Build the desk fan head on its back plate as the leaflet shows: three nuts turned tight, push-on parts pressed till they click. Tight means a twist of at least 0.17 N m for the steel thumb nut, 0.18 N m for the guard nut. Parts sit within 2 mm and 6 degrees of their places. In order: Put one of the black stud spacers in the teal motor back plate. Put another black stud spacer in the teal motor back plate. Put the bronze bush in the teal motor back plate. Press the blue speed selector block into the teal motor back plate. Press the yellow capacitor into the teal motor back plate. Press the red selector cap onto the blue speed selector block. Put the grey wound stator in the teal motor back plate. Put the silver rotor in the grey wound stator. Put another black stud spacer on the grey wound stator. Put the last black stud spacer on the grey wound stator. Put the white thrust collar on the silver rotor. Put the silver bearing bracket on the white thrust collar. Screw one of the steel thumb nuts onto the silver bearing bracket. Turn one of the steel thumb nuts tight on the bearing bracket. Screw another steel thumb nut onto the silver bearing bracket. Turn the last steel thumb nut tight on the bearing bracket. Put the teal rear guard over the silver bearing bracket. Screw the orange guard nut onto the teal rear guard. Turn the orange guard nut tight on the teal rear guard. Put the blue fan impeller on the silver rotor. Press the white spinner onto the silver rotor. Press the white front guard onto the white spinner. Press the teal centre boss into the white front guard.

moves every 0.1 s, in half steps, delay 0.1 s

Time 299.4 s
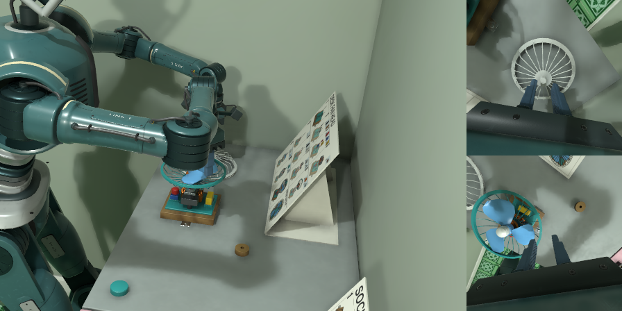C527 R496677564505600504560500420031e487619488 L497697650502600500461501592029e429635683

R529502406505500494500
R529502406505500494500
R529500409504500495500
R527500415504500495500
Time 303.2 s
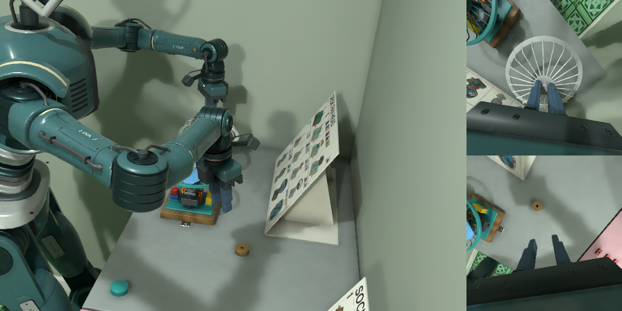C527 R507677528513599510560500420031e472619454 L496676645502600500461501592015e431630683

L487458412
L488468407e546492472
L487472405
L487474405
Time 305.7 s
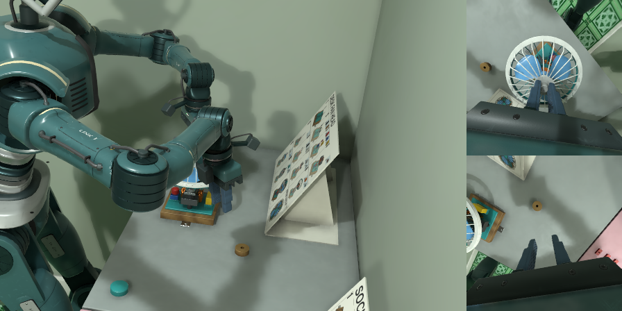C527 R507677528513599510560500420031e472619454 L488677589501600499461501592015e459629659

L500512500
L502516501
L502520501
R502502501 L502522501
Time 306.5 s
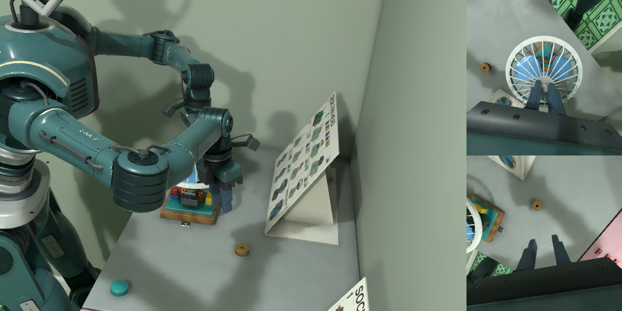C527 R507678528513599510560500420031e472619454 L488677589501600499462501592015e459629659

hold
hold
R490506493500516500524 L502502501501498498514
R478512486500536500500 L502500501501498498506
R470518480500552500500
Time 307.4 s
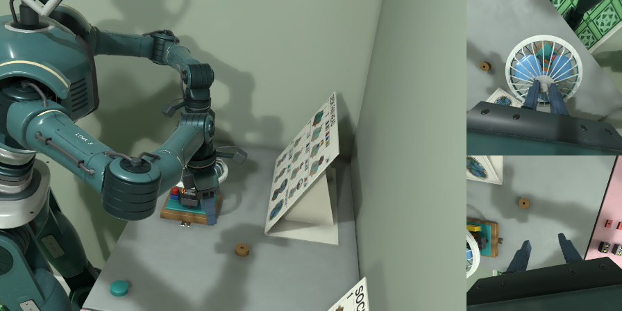C527 R498682523517599503519500402055e469621450 L488677589502600500461501592021e459629658

R460524477498568499500 L500468503
R458522476498566499500 L515462517499500502500
R458524476500566500500 L530468536498500503500
R459524478500566500500e494512495 L546494555498500506500
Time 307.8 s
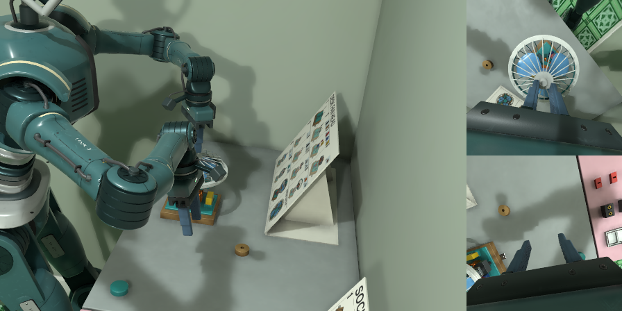C527 R490687518517598494471499404055e467625449 L489671591501600500461501592021e459626659

R459522478500566500500 L555522567497500508500
R459522478498566499500 L561540572497500508500
R459524478498566499500 L559542571497500508500
R457524477500568500500 L560544569498500506500
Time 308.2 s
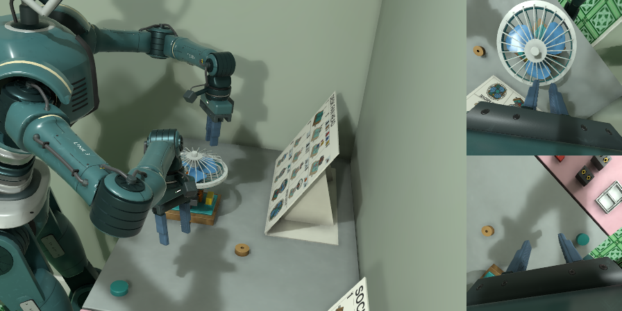C527 R480692513512598485426499433055e465629448 L502675606496600497461501592021e455627664

R457522477500566500500 L558544569498500506500
R456522479500566500500 L558544569498500506500
R457524480498566499500 L559544568498500506500
R457524480498566499500 L559542568498500506500
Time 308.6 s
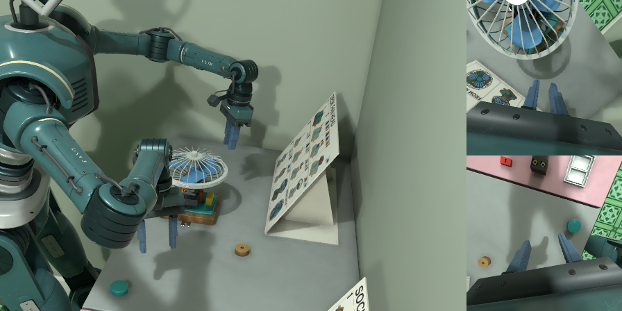C527 R472696509505598481405499470055e462632446 L513683619491599495461501592021e456629663

R456522479500566500500 L557540564496500505500
R456522479500566500500e476502482 L545534552498500503500
R457524480499566502500 L533524536
R458524483499564502500 L518512519
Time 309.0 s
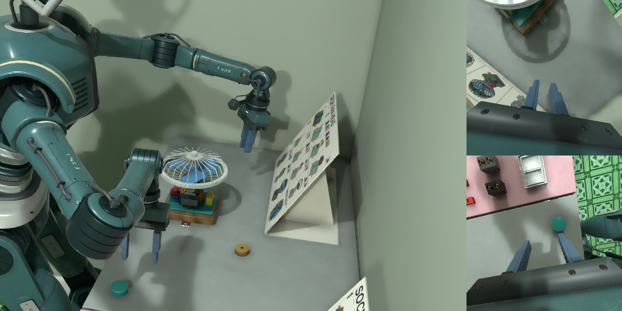C527 R462701504495598480403500524055e456635442 L526692633486599493461501592021e461631654

R458526483500562500500 L508504506
R465528486500550500500
R476530489500536500500 L501500498500500500500
R489520494500518500500
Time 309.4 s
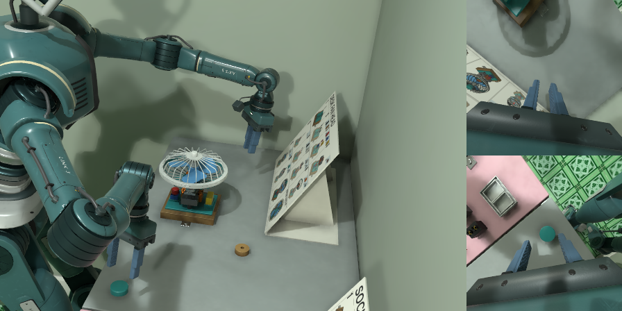C527 R454706501487598483418500558055e451636439 L527693634487599493461501592021e462631654

hold
hold
hold
R500520503
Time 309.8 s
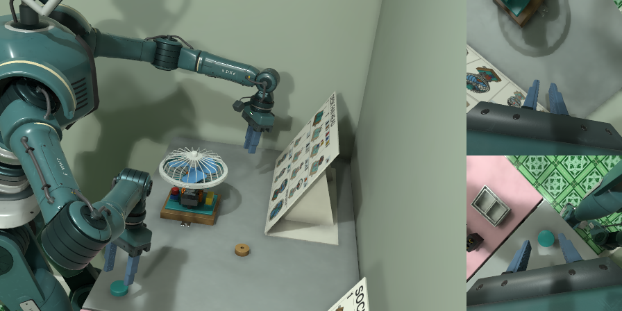C527 R453709501486598484423500564055e450636438 L527693634487599493461501592021e462631653

R499540504
R499546504
R499538502
R500522500
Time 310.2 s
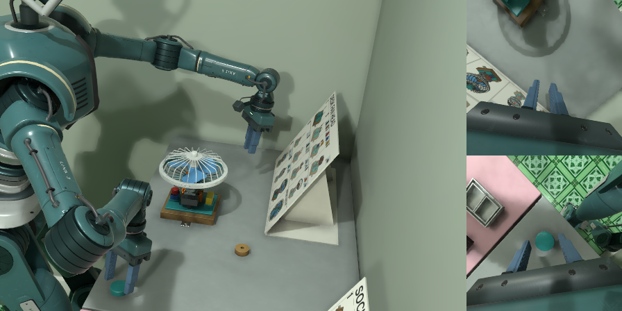C527 R453716501486598483423500564055e450640440 L527693634487599493461501592021e462631653

R500508500
hold
R500500500500500500460
R500500500500500500460
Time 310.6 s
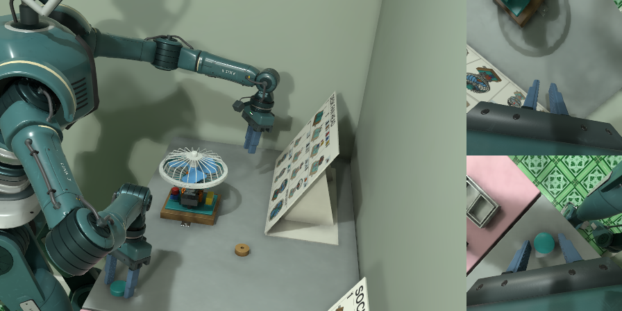C527 R453718501486598484423500564055e450641440 L527693634487599493461501592021e462631653

R500500500500500500460
R500500500500500500460
R500498500500500500490
R500498500500500500490
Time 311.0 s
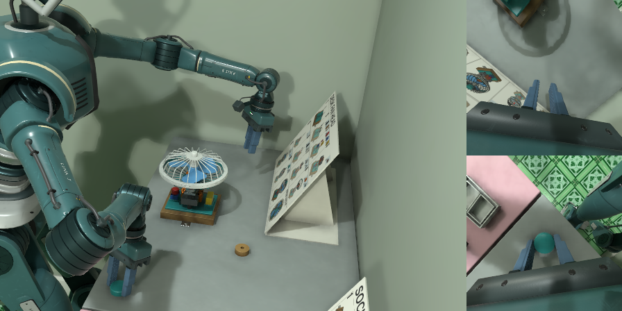C527 R453718501486598484423500564038e450641440 L527693634487599493461501592021e462631653

R500500500500500500490
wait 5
R501492498
R502478497
R503452502
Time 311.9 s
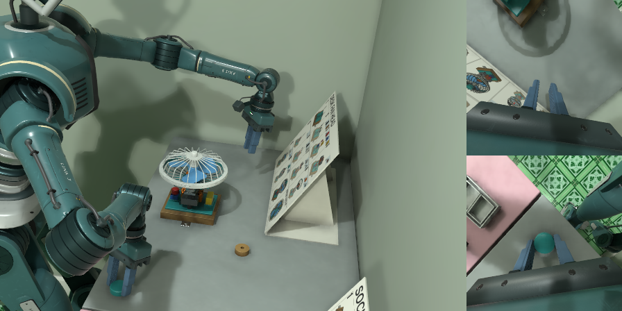C527 R453718501486598484423500564038e450641440 L527693634487599493461501592021e462631653

R506432515
R513424535
R523428555e557498541
R530440573499498502500e574506562 L500500500
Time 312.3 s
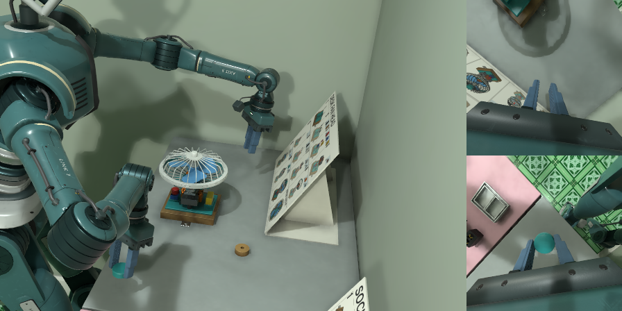C527 R455703506486598484423500564038e456638443 L527693634487599493461501592021e462631653

R532452580
R533460588
R535464590
R533466591e568482592
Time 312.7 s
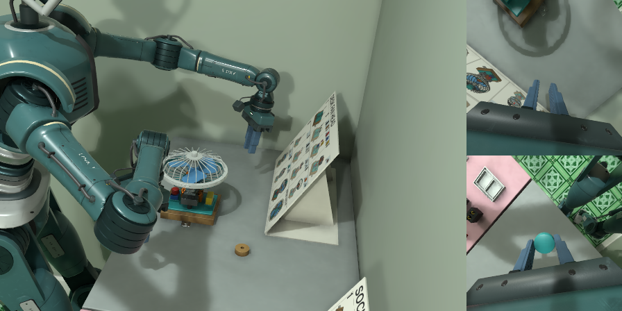C527 R462693523486597483423500563038e472640460 L527693634487599493461501592021e462631653

R533466588500498500500e565458590
R536466588e556452588
R535466590e543464588
R535466590e537454586
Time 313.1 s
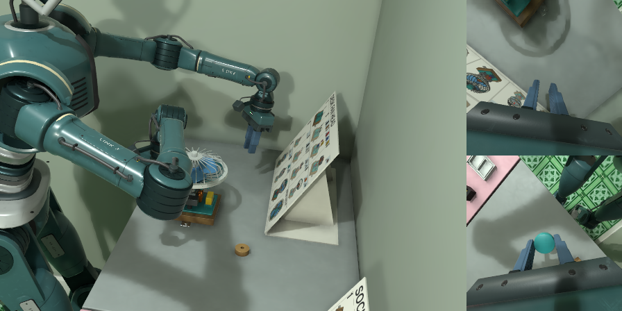C527 R469686542486597482422500563038e484632480 L527693634487599493461501592021e462631653

R535466590e529458587
R535466590501498498500
R535466590
R533466588e507466586
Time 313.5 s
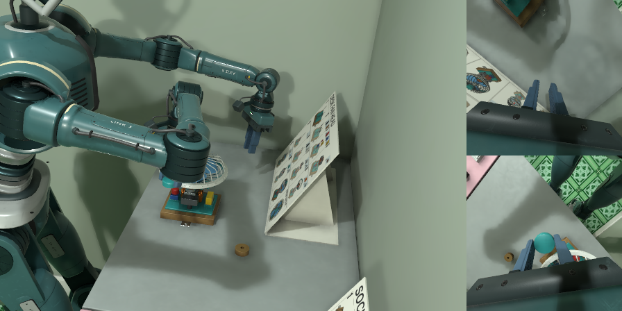C527 R476680558486597482422500562038e488626494 L527693634487599493461501592021e462631653

R534466587e502454582
R536468588e496458585
R534472587e488476584
R526490568
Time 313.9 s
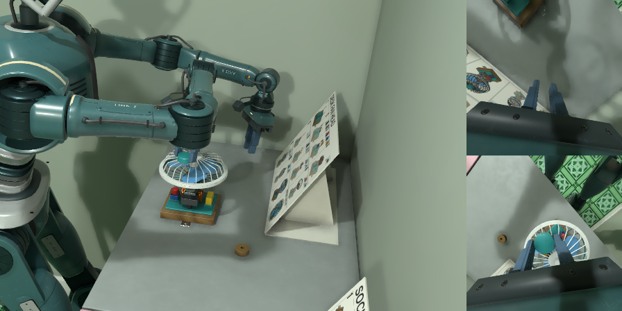C527 R484673577486597482422500562038e488618512 L527693634487599493461501592021e462631653

R519504547501498498500
R510510523
hold
hold
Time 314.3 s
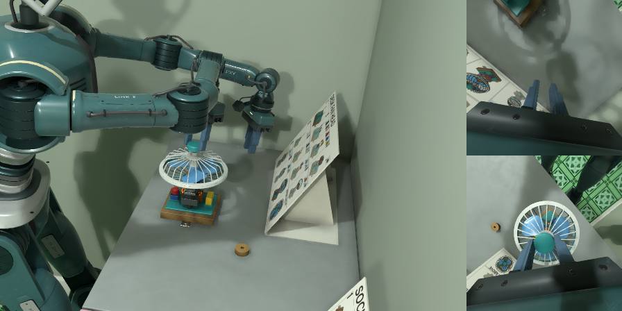C527 R488672588487598482421500561038e486617524 L527693634487599493461501592021e462631653

hold
R500502500
R499506502
R499510502502500501500
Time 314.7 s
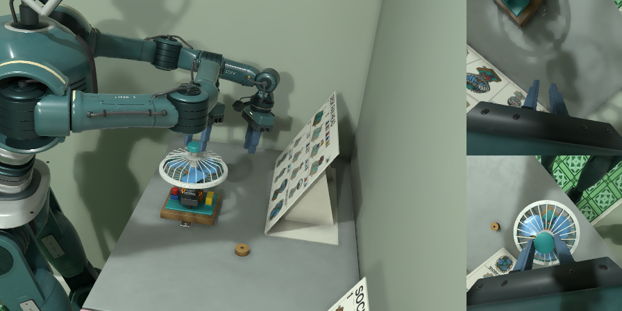C527 R488672588487598483421500561038e486617524 L527693634487599493461501592021e462631653

R499512502
R500512500
R500512500
R500512500
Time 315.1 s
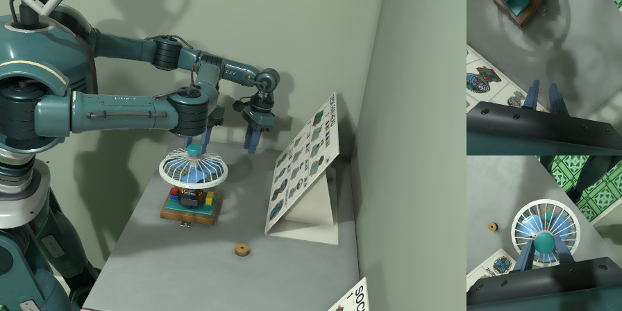C527 R488675588486598483421499561038e486619524 L527693634487599493461501592021e462631653

R500514500
R500512500
R500512500
R500512500
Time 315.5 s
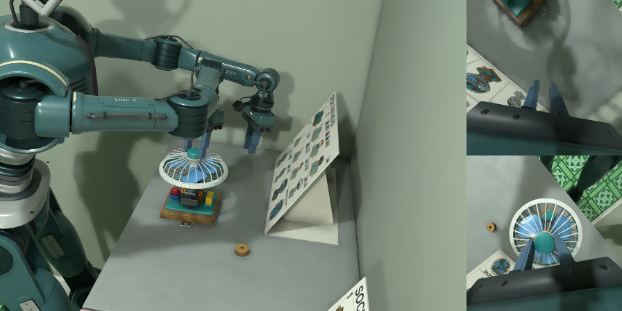C527 R488677588486598483421500561038e486620524 L527692634487599493461501592021e462631653

R500516500
R500520500
R500522500
R502500501
hold
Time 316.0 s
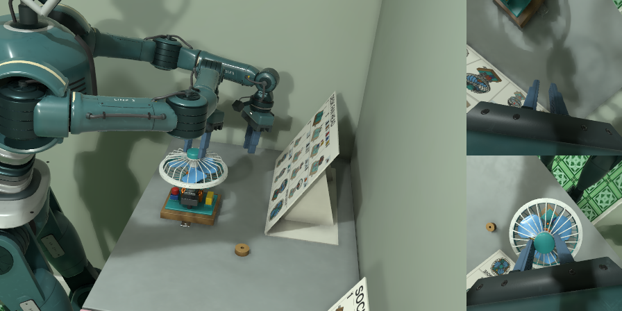C527 R488677588486598483421499561038e486620524 L527692634487599493461501592021e462631653

hold
hold
hold
hold
R500500500500502500514
